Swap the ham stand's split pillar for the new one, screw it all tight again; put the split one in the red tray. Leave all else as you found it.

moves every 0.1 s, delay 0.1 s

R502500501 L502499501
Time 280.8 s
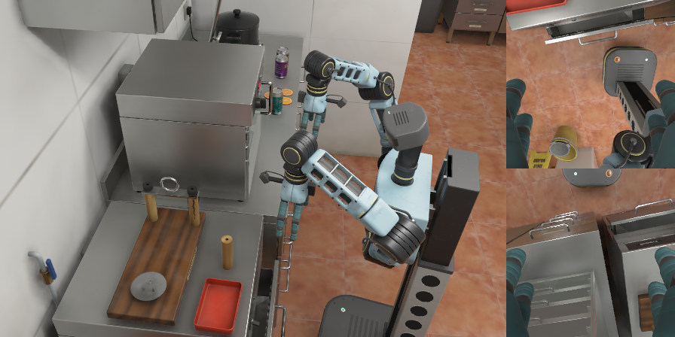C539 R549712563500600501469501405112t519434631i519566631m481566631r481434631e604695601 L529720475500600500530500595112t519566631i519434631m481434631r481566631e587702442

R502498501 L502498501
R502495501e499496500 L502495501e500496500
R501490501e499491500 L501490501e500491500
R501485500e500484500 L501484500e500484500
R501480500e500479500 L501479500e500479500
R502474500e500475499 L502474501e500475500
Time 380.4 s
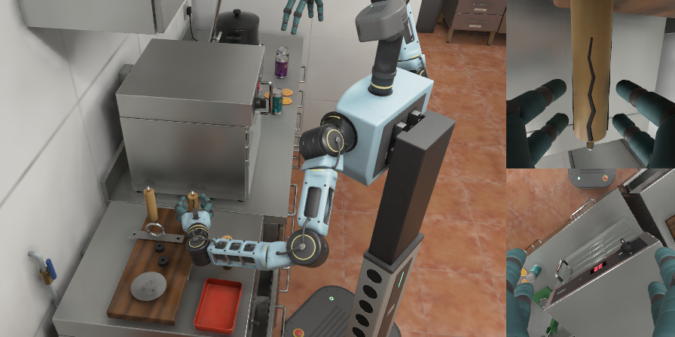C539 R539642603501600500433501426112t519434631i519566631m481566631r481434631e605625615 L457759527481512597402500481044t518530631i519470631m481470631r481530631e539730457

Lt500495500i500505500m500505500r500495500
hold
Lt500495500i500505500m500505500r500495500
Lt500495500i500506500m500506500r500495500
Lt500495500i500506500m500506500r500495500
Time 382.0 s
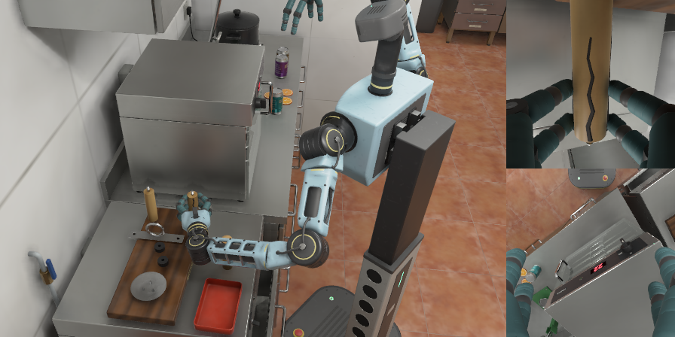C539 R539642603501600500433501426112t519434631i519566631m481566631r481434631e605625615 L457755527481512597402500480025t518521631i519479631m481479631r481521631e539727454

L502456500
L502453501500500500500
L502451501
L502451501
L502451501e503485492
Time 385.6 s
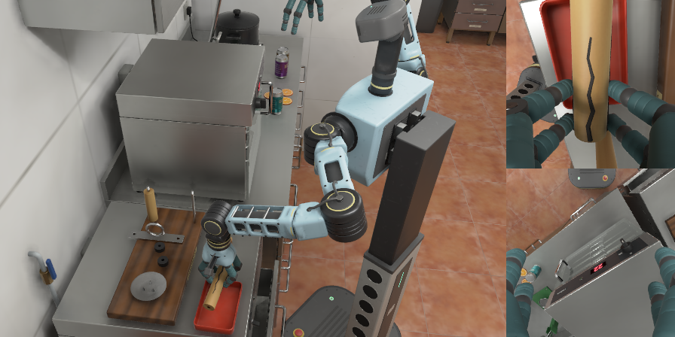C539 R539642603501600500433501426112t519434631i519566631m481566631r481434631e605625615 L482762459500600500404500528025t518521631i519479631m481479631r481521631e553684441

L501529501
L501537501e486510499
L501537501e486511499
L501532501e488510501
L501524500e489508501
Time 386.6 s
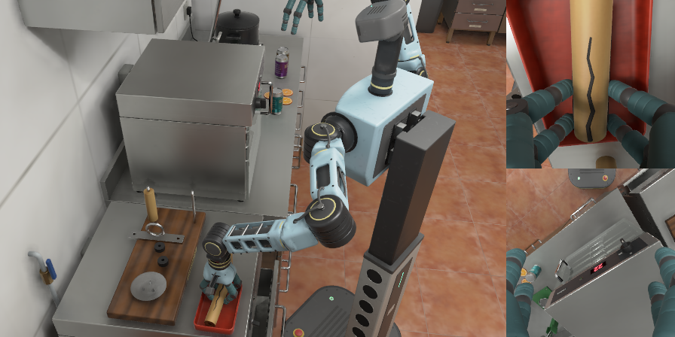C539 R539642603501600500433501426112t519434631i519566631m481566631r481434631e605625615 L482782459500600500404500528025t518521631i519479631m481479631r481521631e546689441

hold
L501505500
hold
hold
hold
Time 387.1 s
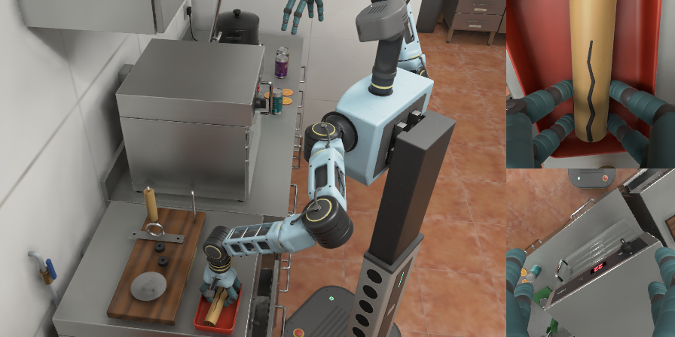C539 R539642603501600500433501426112t519434631i519566631m481566631r481434631e605625615 L482785459499600499404500528026t518521631i519480630m481479631r481521631e545690441

Lt500492498i500513496m500514495r500486495
Lt500497500i500505499m500505499r500495499
Lt500501500i500499500m500499500r500501500
Lt500503500i500497500m500497500r500503500
Lt500505500i500495500m500495500r500505500
Lt500507500i500493500m500492500r500507500
Lt500505500m500494500r500505500
Lt500502500
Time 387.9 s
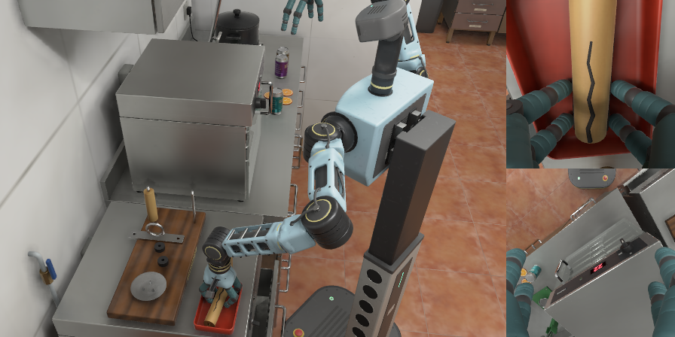C539 R539642602501600500433501426112t519434631i519566631m481566631r481434631e605625615 L482785459500600500404500528038t518528631i519474631m481473631r481527631e545690441

Lm500499500
hold
L501497500
L501491500
L502483500
L502474501
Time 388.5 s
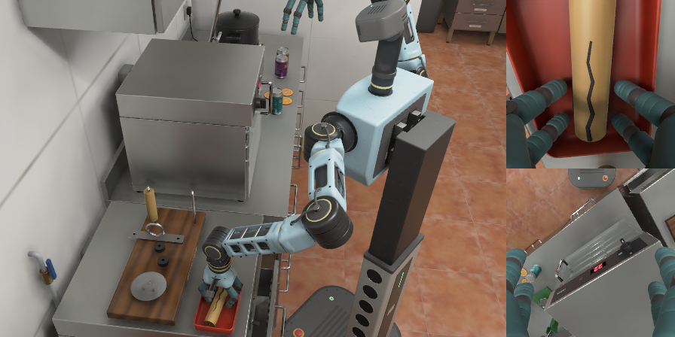C539 R539642603501600500433501426112t519434631i519566631m481566631r481434631e605625615 L482784459500600500404500528041t518529631i519471631m481471631r481529631e546689441

L501467501e512494499
L501460501500499499500e512492501
L501454501500497499500e515492500
L502446503500494499500e515489501
L502441507500489500500e515488501
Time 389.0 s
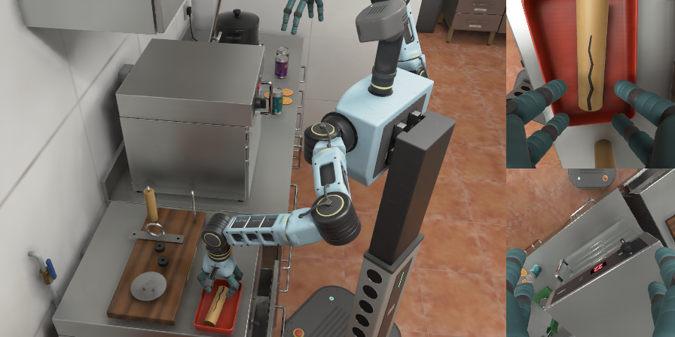C539 R539642603501600500433501426112t519434631i519566631m481566631r481434631e605625615 L482769459500600500404500526041t518529631i519471631m481471631r481529631e551685441

L504443520500481500500e509490501
L505450535500474500500e500491501
L507465550500467500500e491496500
L508480560500462500500e480499500
L509492564501461500500e474502500
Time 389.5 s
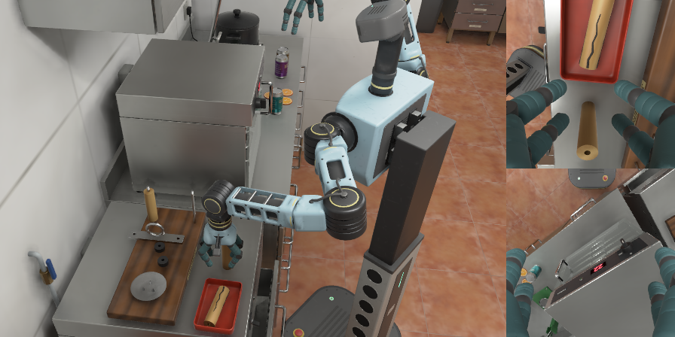C539 R540642603501600500433501426112t519434631i519566631m481566631r481434631e605625615 L483750471499600499400499496041t518529631i519471631m481471631r481529631e552682441

L509499561501461499500e468503501
L507507547501466500500e471503502
L505512530501471500500e480503501
L504512515501481500500
hold
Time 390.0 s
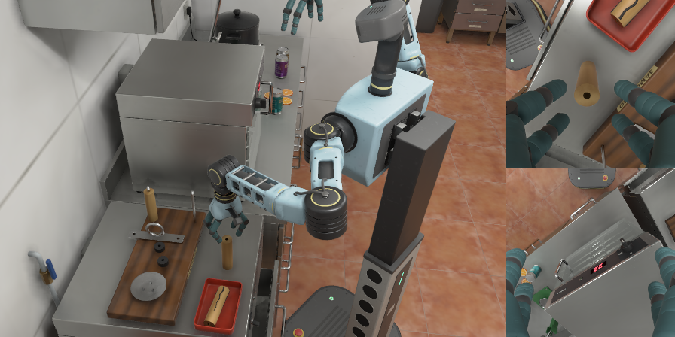C539 R539642603501600500433501426112t519434631i519566631m481566631r481434631e605625615 L485751491500600499415500448041t518529631i519471631m481471631r481529631e542683441

hold
hold
hold
L501499501
L501502501t500495500i500510501m500506500r500494500
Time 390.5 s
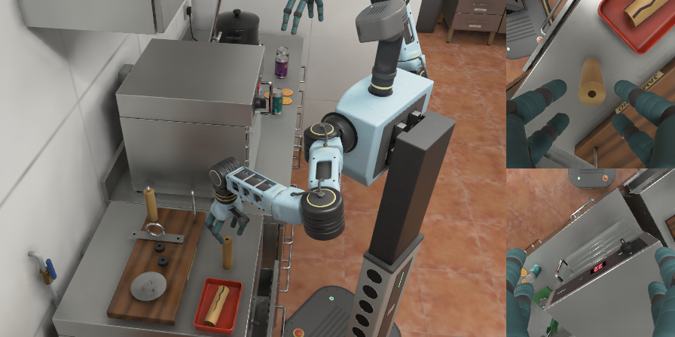C539 R539642603501600500433501426112t519434631i519566631m481566631r481434631e605625615 L486752491500600500416500445041t518529631i519471631m481471631r481529631e542683441

L500507501
L500514501t500495500i500506500
L500520501t500495500i500505500m500506500r500494500
L500522501t500495500m500505500r500495500
L501521500t500498500i500504499m500504499r500496499
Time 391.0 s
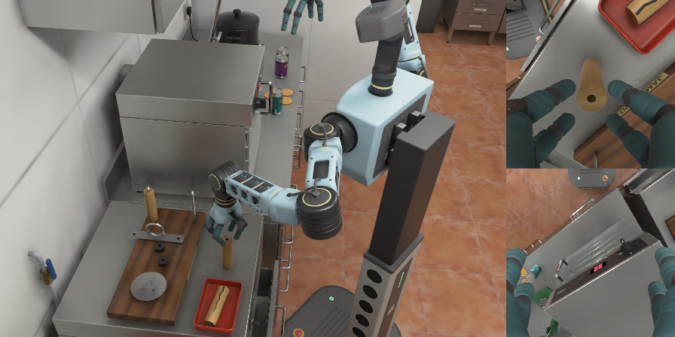C539 R539642603501600500433501426112t519434631i519566631m481566631r481434631e605625615 L485758491500600500416500445025t518521631i519480631m481479631r481521631e539683442

L501515500t500494498i500510497m500510497r500490497
L502509500t500497500i500504499m500505499r500495499
Lt500499500i500498500m500500501r500500501
hold
Li500496501m500497501r500503501
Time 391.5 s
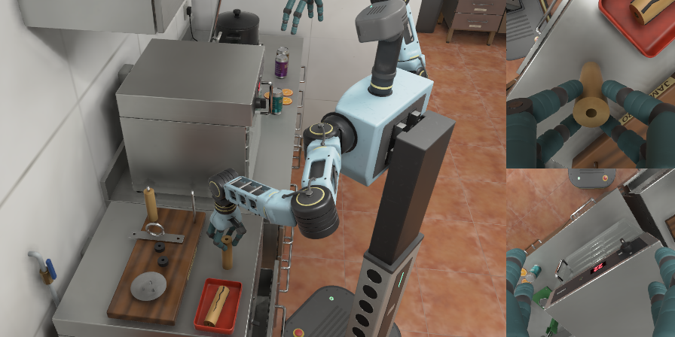C539 R539642603501600500433501426112t519434631i519566631m481566631r481434631e605625615 L485762491500600500416500445018t518518631i519483630m481483631r481517631e538683442

Lm500498500
Lt500496501i500503501m500506500r500495500
Lm500506500
L501499500t500495500i500504500
Lt500494500i500505500m500505500r500495500
Lt500499500i500505500m500501500r500496500
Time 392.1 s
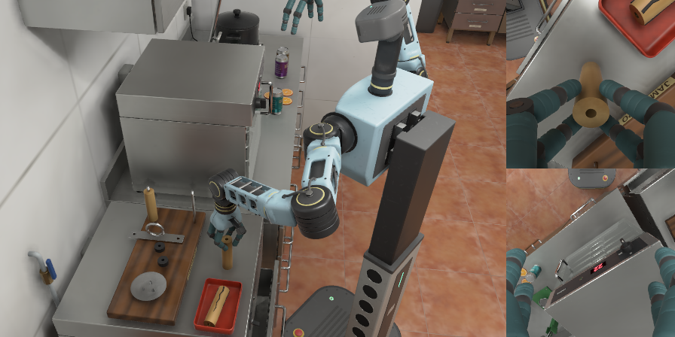C539 R539642603501600500433501426112t519434631i519566631m481566631r481434631e605625615 L485762491500600500416500445013t518514632i519485631m481487631r481513631e538683442

Li500505500
Lt500496498i500504498m500507497r500495498
Lt500492496i500508496m500512495r500491496
Lt500489496i500511495m500515494r500488494
Lt500492497i500511495
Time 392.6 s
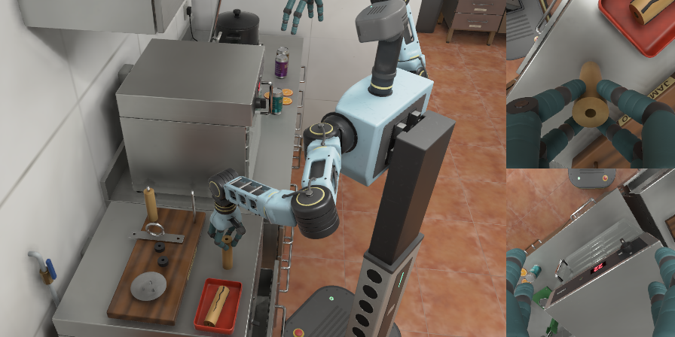C539 R539642603501600500433501426112t519434631i519566631m481566631r481434631e605625615 L485762491500600500416500445006t519511630i519489630m481490631r481510631e538683442

Lm500511495r500489495
L502494500
L502485500e506503499
L501471501500499500500
L499455504500498500500
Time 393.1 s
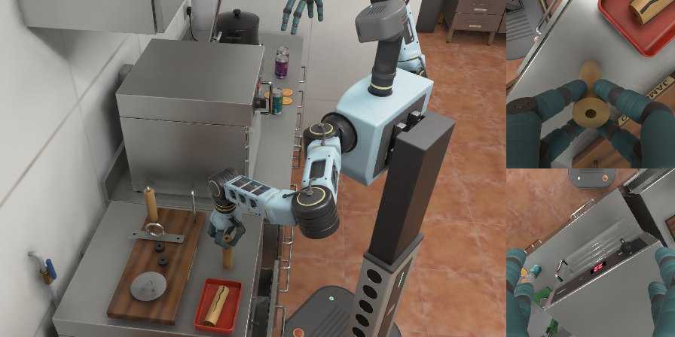C539 R539642603501600500433501426112t519434631i519566631m481566631r481434631e605625615 L485760491500600500416500445004t519510630i519489630m481491630r481510630e539683442

L496443508500495500500
L492435512500492500500e492503500
L490432516500489500500e479505504
L488431518500488500500e471504506
L486432522500486500500
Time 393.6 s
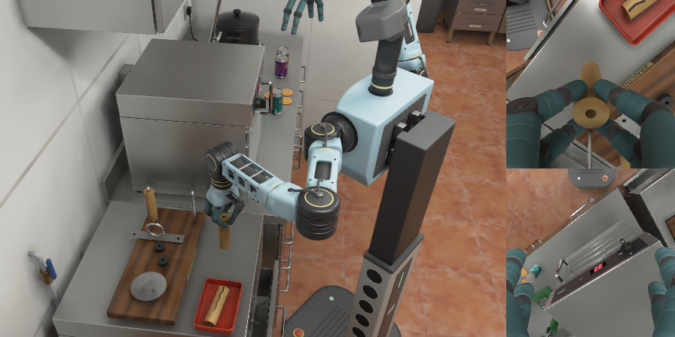C539 R539642603501600500433501426112t519434631i519566631m481566631r481434631e605625615 L481734496500600500423500436004t519510630i519489630m481491630r481510630e536684442

L483435526500483500500e455491514
L478442534500478500500e448483520
L472455543501473500500
L466469551501468500500
L462483556501464500500
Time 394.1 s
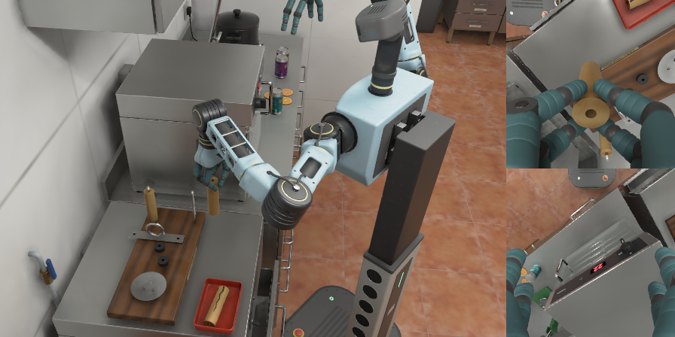C539 R539642603500600501433501426112t519434631i519566631m481566631r481434631e605625615 L473713507499600499442499418004t519510630i519489630m481491630r481510630e514680451

L461495556501463500500
L464505552501466500500
L473513541501473500500
L485518526500483501500
L495518513
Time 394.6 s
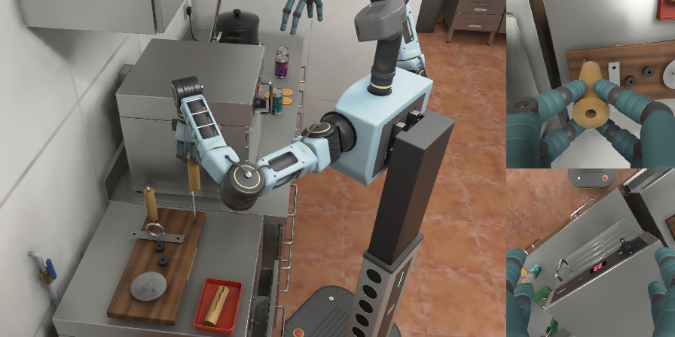C539 R539643603501600500433501426112t519434631i519566631m481566631r481434631e605625615 L458713527501600500483500401004t519510630i519489630m481491630r481509630e495686467

hold
hold
L501501500
L501500500501500500500
hold
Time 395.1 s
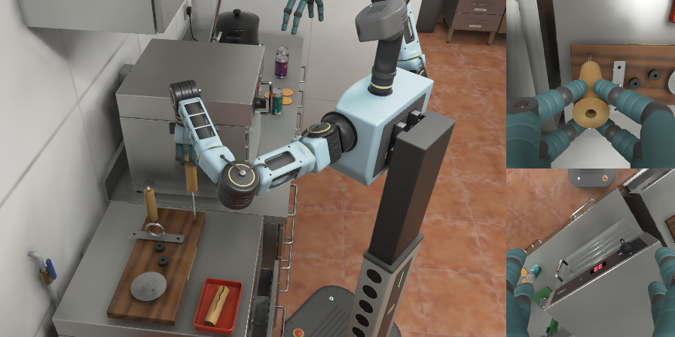C539 R539642603501600500433501426112t519434631i519566631m481566631r481434631e605625615 L457717529500600500488500401004t519510630i519489630m481491630r481509630e495686467

hold
L502499500
L501500500
L501502501
L501504501
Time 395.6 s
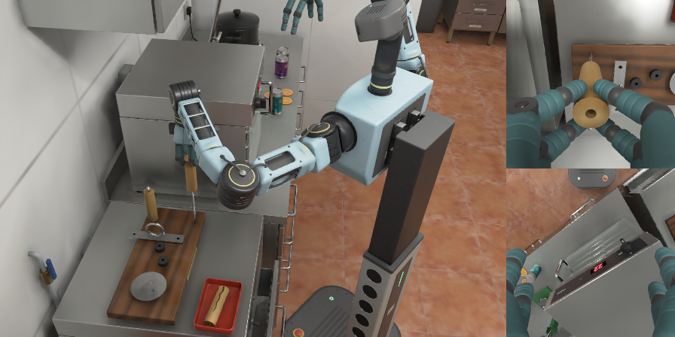C539 R539642603501600500433501426112t519434631i519566631m481566631r481434631e605625615 L457717529500600501488501401004t519510630i519489630m481491630r481509630e495686467

L501505501
L501506500
L502506500
L502507500
L502507500
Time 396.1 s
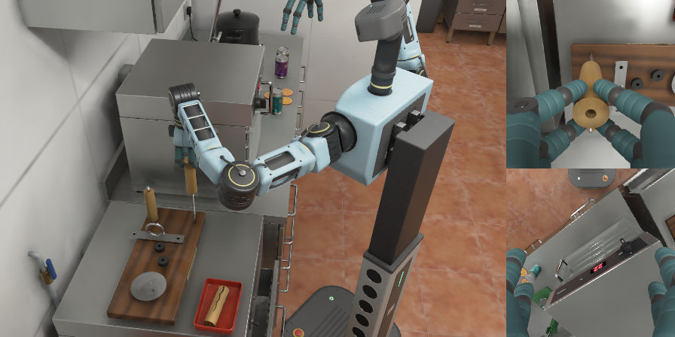C539 R539642603501600500433501426112t519434631i519566631m481566631r481434631e605625615 L457720529500600501488501401004t519510630i519489630m481491630r481509630e496686466

L502507500
L502506500
L502506500
L502506500
L502507500
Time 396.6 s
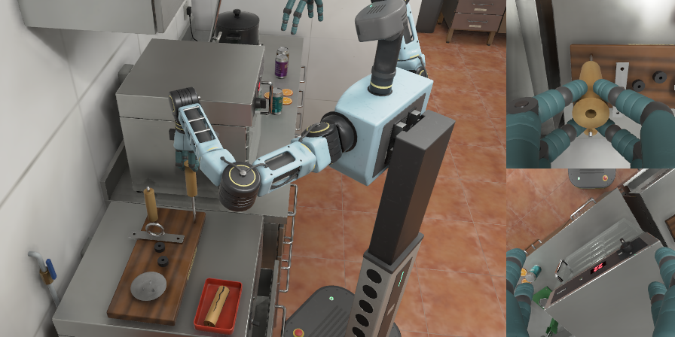C539 R539642603501600500433501426112t519434631i519566631m481566631r481434631e605625615 L457723529500600501488501401004t519510630i519490630m481492630r481509630e496686466

L501499500
hold
hold
L501499500
hold
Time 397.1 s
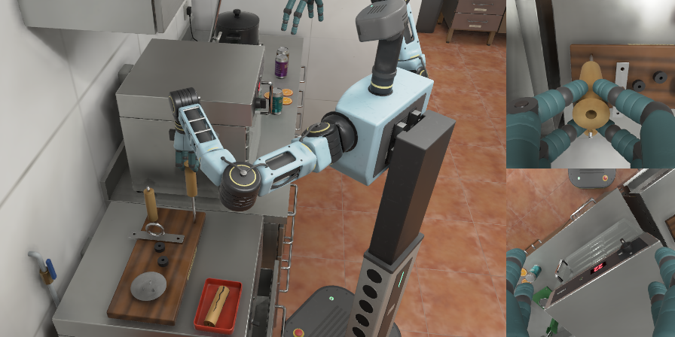C539 R539643603501600500433501426112t519434631i519566631m481566631r481434631e605625615 L456723529500600501488501401003t519509630i519490630m481492630r481509630e496687466

hold
L503500500
L502503500
L502508500
L502511500
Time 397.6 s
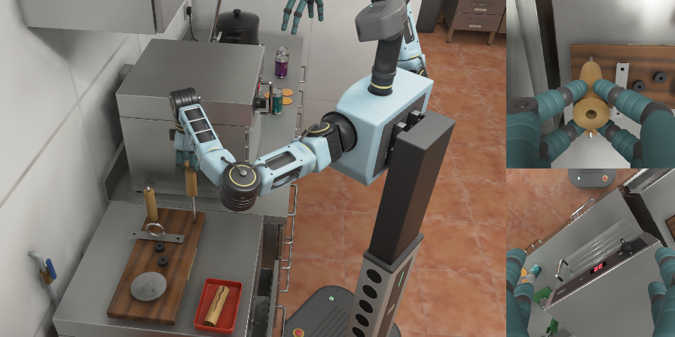C539 R539642603501600500433501426112t519434631i519566631m481566631r481434631e605625615 L457723529500600500488500401003t519509630i519490630m481492630r481509630e496687466

L502511500
L503507499
L503504500
hold
hold
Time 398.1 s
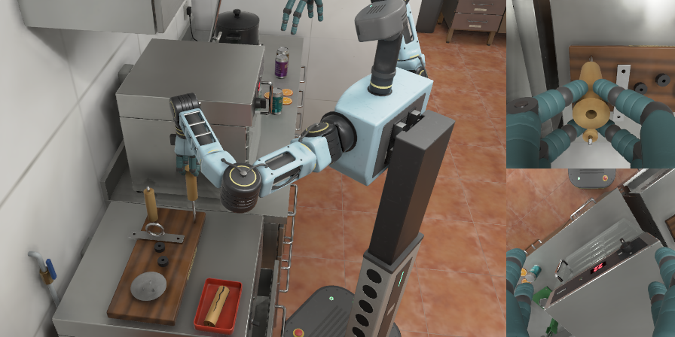C539 R539642603501600500433501426112t519434631i519566631m481566631r481434631e605625615 L457727529500600501488501401003t519509630i519490630m481492630r481509630e497687465

hold
L501506500
L501514500
L501524500
L501531500
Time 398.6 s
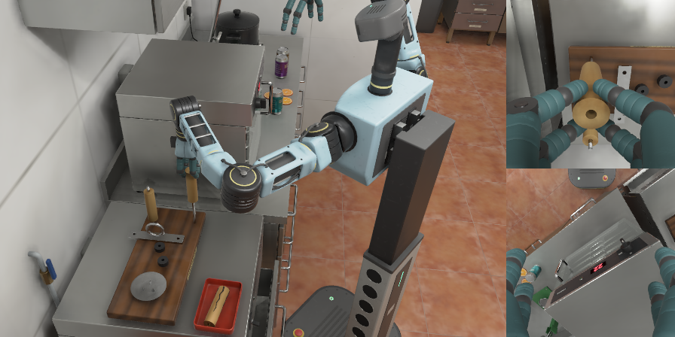C539 R539642603501600500433501426112t519434631i519566631m481566631r481434631e605625615 L457731529500600500488500401003t519509630i519490630m481492630r481509630e497687464

L501534500
L501536500
L501536500
L502536500
L502532500
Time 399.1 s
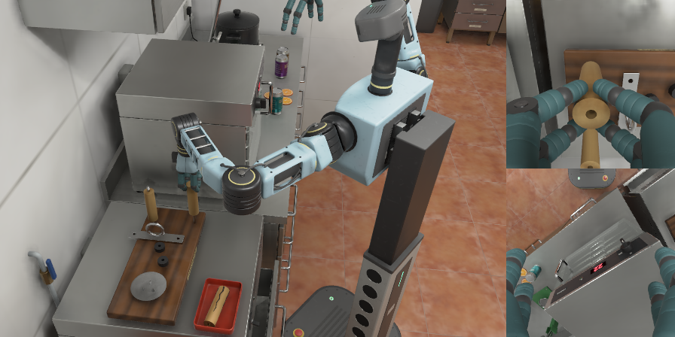C539 R539642603501600500433501426112t519434631i519566631m481566631r481434631e605625615 L457746529500600500488500401003t519509630i519490630m481492630r481509630e497688464

L502528499
L502522500
L501516500
hold
hold
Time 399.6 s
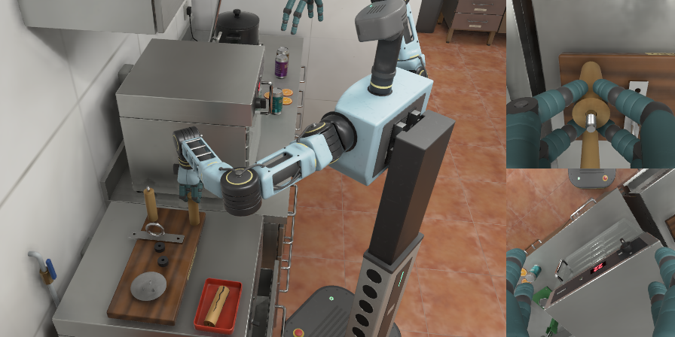C539 R539642603501600500433501426112t519434631i519566631m481566631r481434631e605625615 L457755529500600500488500401003t519509630i519490630m481492630r481509630e497689464

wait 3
Lt499496498i500508497m500508497r500492496
Lt499502500i500501499m500500499r500499499
Lt499508501i500493501m500491501r500508501
Lt499510501i500490501m500488501r500510501
Lt499510501i500490501m500487501r500511501
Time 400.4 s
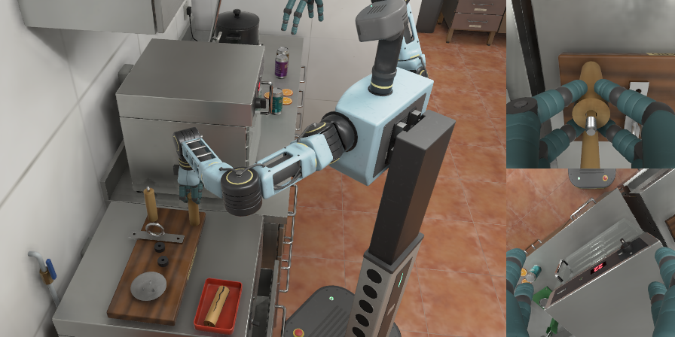C539 R539642603501600500433501426112t519434631i519566631m481566631r481434631e605625615 L457755529500600500488500401011t519514630i519487630m481488630r481513630e497689464

Li500493501m500492501
Lt500502500i500497500m500497500r500503500
Li500500501
Lt500499500i500501500m500501500r500499500
L502499500
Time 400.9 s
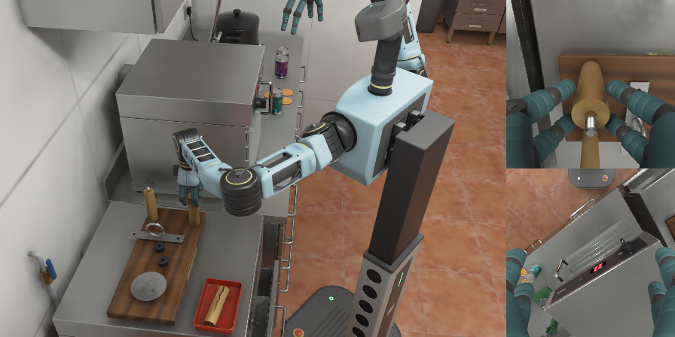C539 R539642603501600500433501426112t519434631i519566631m481566631r481434631e605625615 L457755529500600500488500401026t518521631i519479631m481479631r481521631e497689464

L502495500
L502488500
L502479500
L502471500
L499465498
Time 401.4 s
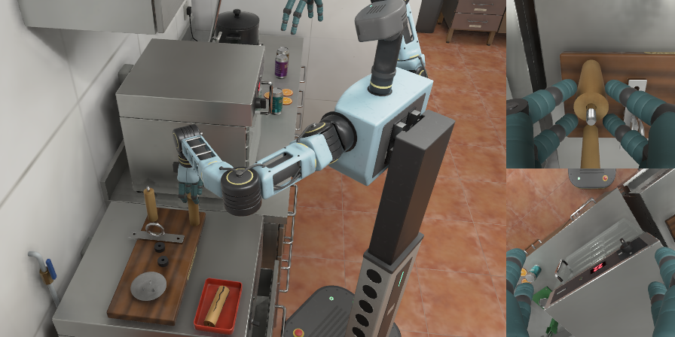C539 R539642603501600500433501426112t519434631i519566631m481566631r481434631e605625615 L457750529500600501488501401024t518520631i519480631m481480631r481520631e498688464

L494460496
L483464489499500500500
L469474480
L456486472
L449495467
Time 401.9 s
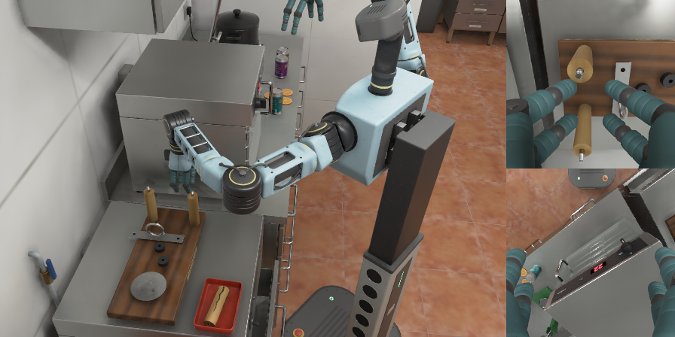C539 R539642603501600500433501426112t519434631i519566631m481566631r481434631e605625615 L448738524500600500488500401024t518520631i519480631m481480631r481520631e497688465

L449507467
L453520469
L463535475
L475546483
L487547490
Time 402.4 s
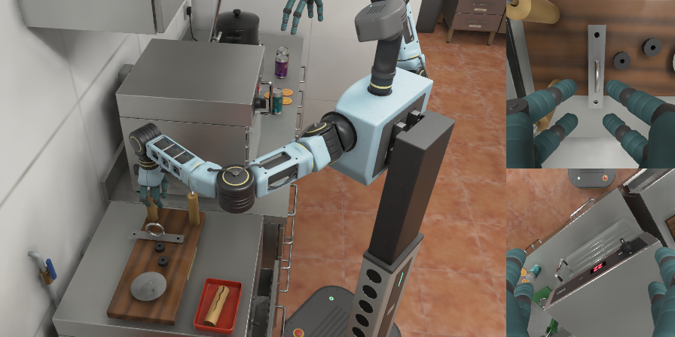C539 R539642603501600500433501426112t519434631i519566631m481566631r481434631e605625615 L430746512501600500488500401024t518520631i519480631m481480631r481520631e494691469

L495540496
L499528498
L501516499
hold
hold
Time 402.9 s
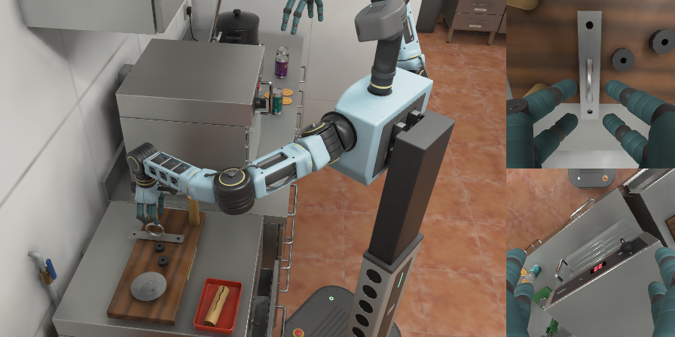C539 R539642603501600500433501426112t519434631i519566631m481566631r481434631e605625615 L428758511500600500488500401024t518520631i519480631m481480631r481520631e493694470

hold
hold
L502508501500499501500i500501500r500499500
L502518502t500496499i500506499m500506499r500494499
L502525502500499500500t500499500i500501500m500500501r500499500
L502526501500499500500t500496499i500505499m500505499r500495499
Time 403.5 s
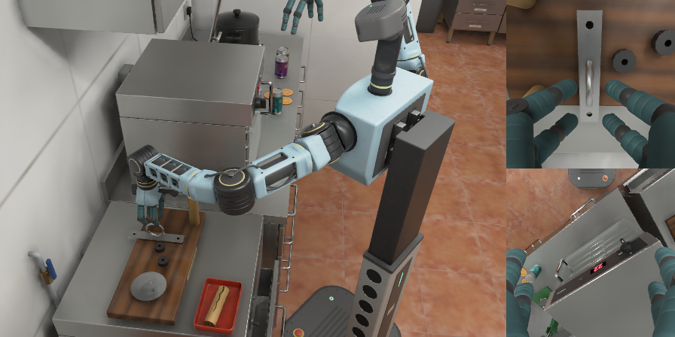C539 R539642603501600500433501426112t519434631i519566631m481566631r481434631e605625615 L428762511500600500488500401019t518518631i519483631m481482631r481517631e493695471

L502519500t500500501i500499500m500499500r500501500
hold
hold
hold
hold
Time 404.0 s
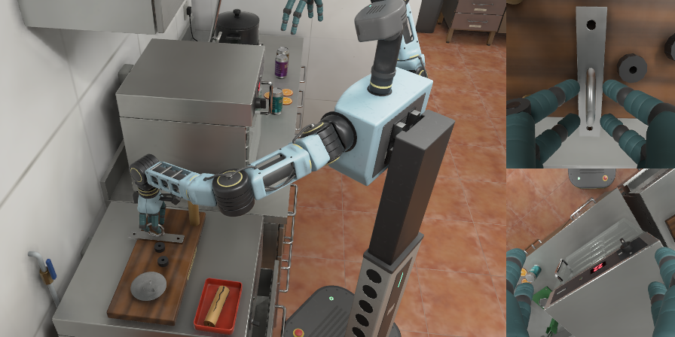C539 R539642603501600500433501426112t519434631i519566631m481566631r481434631e605625615 L429767511500600500489500401020t518518632i519482631m481482631r481518631e493696471

hold
Lt500494499i500504500m500504500r500496500
hold
Lt500494499
Lt500495500i500504500m500504500r500496500
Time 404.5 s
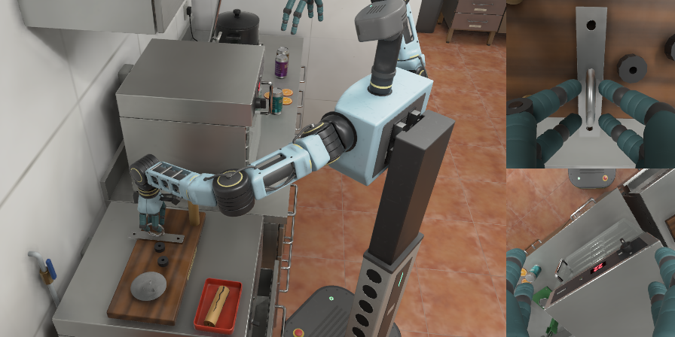C539 R539642603501600500433501426112t519434631i519566631m481566631r481434631e605625615 L429768511500600500489500401012t518513631i519485631m481485631r481515631e493696471

Lt500496500i500504500m500504500r500496500
Lt500496500i500504500
Lt500502500i500502500m500504500r500496500
Li500499500m500499500r500496500
Lt500499500i500501500m500501500r500499500
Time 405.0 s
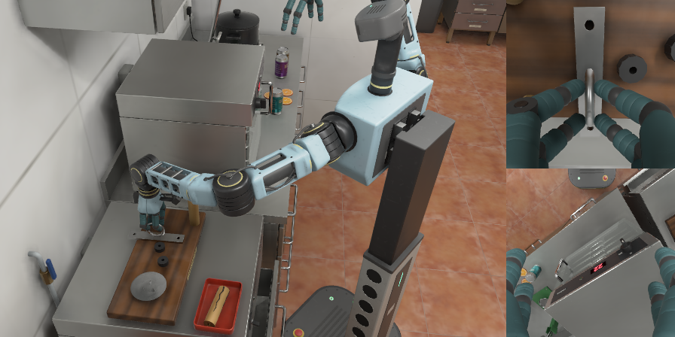C539 R539642603501600500433501426112t519434631i519566631m481566631r481434631e605625615 L429767512500600500489500401008t518512631i519487631m481488631r481511631e493696471

Lt500492497i500510496m500509496r500491496
Lt500486494i500519491m500519491r500483491
Lt500484492i500524487m500524487r500478487
L501494500i500523488m500522488
L502485500
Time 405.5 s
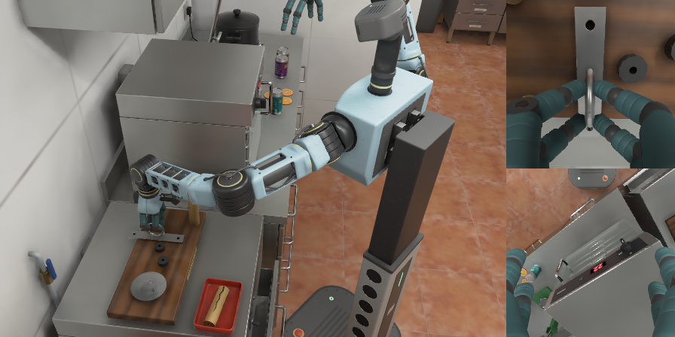C539 R539642603501600500433501426112t519434631i519566631m481566631r481434631e605625615 L428767511500600500489500401003t518509630i519489630m481489630r481509630e493696471

L502471500r500480489
L502456500
L502443500
L502435500
L502431500
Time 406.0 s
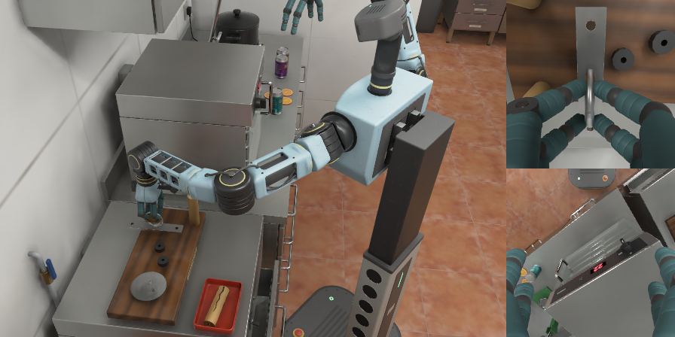C539 R539642603501600500433501426112t519434631i519566631m481566631r481434631e605625615 L429751511499600500489500401003t518509630i519489630m481489630r481509630e493692470

L502429500
L505435506e494491506
L511446517
L518462528
L524479537500501499500
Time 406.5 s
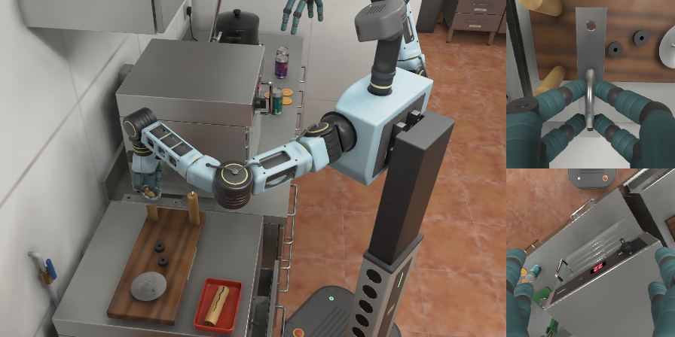C539 R539642603501600500433501426112t519434631i519566631m481566631r481434631e605625615 L431727515499600500489500401003t518509630i519489630m481489630r481509630e492689471

L526492541
L526501541
L521508534
L515515521
L508515511
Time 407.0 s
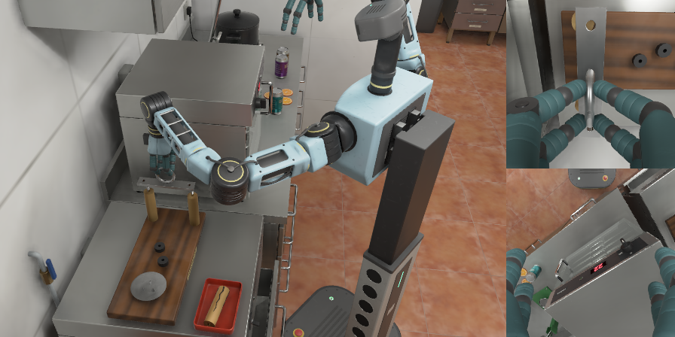C539 R539642603501600500433501426112t519434631i519566631m481566631r481434631e605625615 L439728530500600500488500401003t518509630i519489630m481489630r481509630e490691475

hold
L503504501
hold
hold
hold
hold
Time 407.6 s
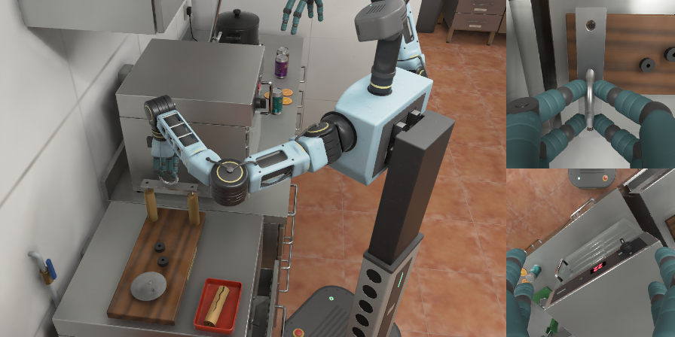C539 R539642603501600500433501426112t519434631i519566631m481566631r481434631e605625615 L440731531500600500488500401003t518509630i519489630m481489630r481509630e490691475

hold
L501500499
L501502499500501501500
L502504499
L502505499
L502506500
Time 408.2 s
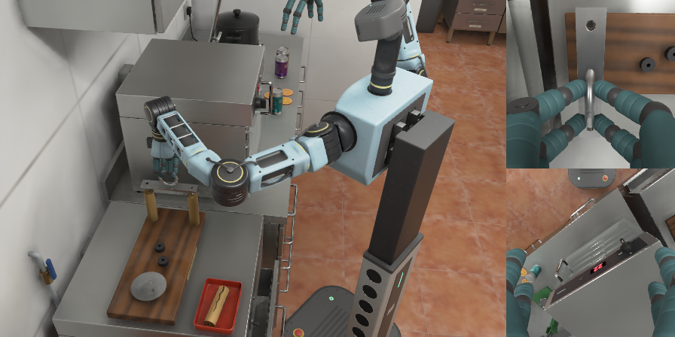C539 R539642603501600500433501426112t519434631i519566631m481566631r481434631e605625615 L440732531500600500487500401003t518509630i519489630m481489630r481509630e490691474

L502506500
L502506500
L502505500
L502505500
L502506500
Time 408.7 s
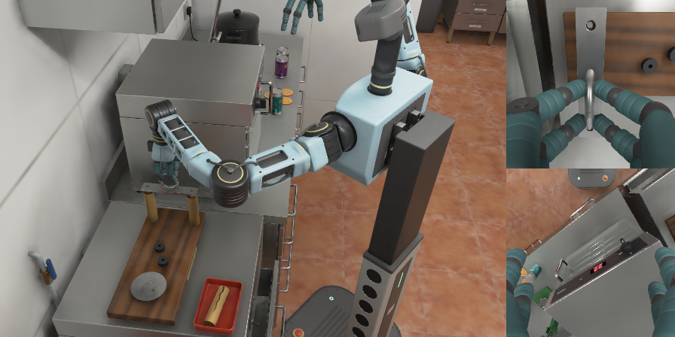C539 R539642603501600500433501426112t519434631i519566631m481566631r481434631e605625615 L440735531500600500487500401003t518509630i519489630m481489630r481509630e490692474

L502506500
L502506500
L502504500
L502502500
hold
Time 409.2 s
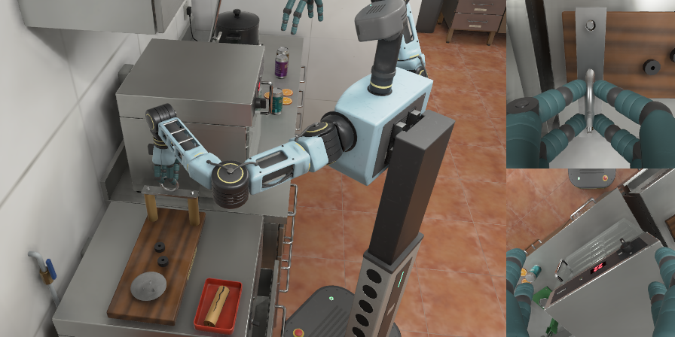C539 R539642603501600500433501426112t519434631i519566631m481566631r481434631e605625615 L440738531500600500487500401003t518509630i519489630m481489630r481509630e491692474

hold
L502500500t500489495i500518491m500517492r500485493
Lt500496499i500506498m500506498r500495498
Lt500501500i500499500m500499500r500501500
Lt500503500i500497500m500497500r500503500
Lt500505500i500495500m500495500r500505500
Lt500509500i500492500m500492500r500509500
hold
